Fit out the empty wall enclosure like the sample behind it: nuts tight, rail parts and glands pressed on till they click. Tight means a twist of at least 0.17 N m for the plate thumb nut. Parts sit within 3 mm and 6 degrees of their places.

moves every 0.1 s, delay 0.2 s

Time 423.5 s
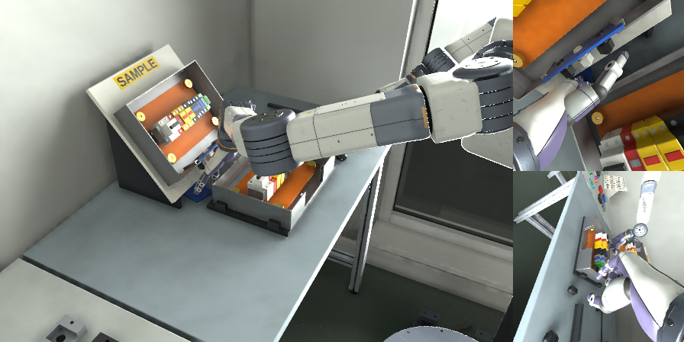C536 R582674546455585526430484431017t515524624i515569626m507543574r490541566l478539559e689607584 L486698507540591487584458467053t607432552i522383619m504345600r482355597l460376585e506614429

Lt501501499m500501502
Lt501502500m500502503
Li502497498
Lt501502500m500500499
Lm500498497
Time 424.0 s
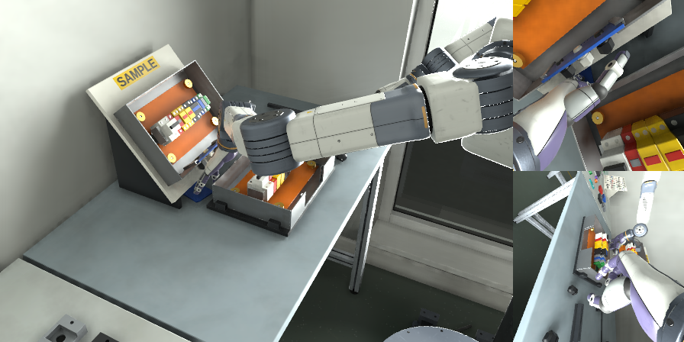C536 R582674546455585526430484431017t515524624i515569626m507543574r490541566l478539559e689607584 L486698507540591487584458467055t608434552i523383619m504345601r482355597l460376585e506614429

Lt501501499i501497498
Lt501501499m500497497
Lt501501499
Lt501502500i500497498m500498497
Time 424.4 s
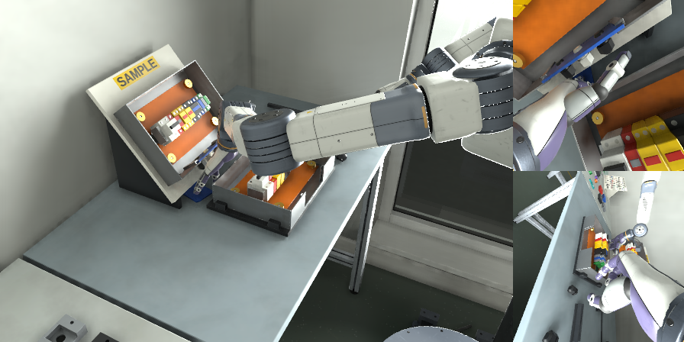C536 R582674546455585526430484431017t515524624i515569626m507543574r490541566l478539559e689607584 L486698507540591487584458467055t609435551i524384620m504346602r482355597l460376585e506614429

Lm500501500
Lt501502501m500502502
Lt501502500i500497498m500504504
Lm500503504
Lt501502500m500501501
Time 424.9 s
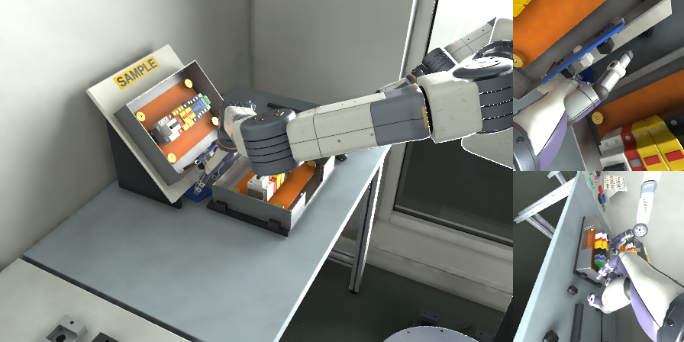C536 R582674546455585526430484431017t515524624i515569626m507543574r490541566l478539559e689607584 L486698507540591487584458467057t611437551i524385620m504346601r482355597l460376585e506614429

Lt492490507i501484490m500499499l500501500
Lt469469518i503472477m500498498
Lt451460519i503474478l500501500
Lt459471513i502487487l500501501
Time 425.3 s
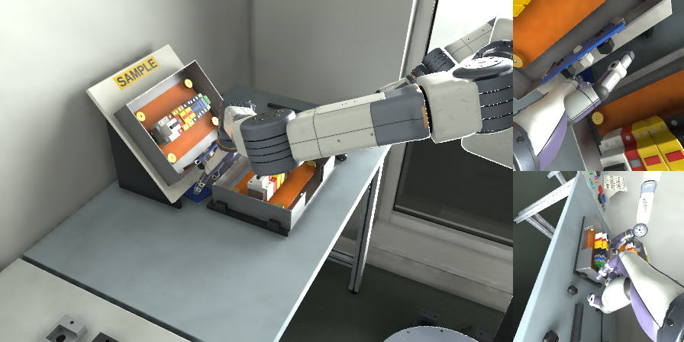C536 R582674546455585526430484431017t515524624i515569626m507543574r490541566l478539559e689607584 L486698507540591487584458467056t607433556i525376615m504347603r482355597l460378586e506614429

Lt474486506l500498497
Lt488496503i500497496
Lt493498502i500497496
hold
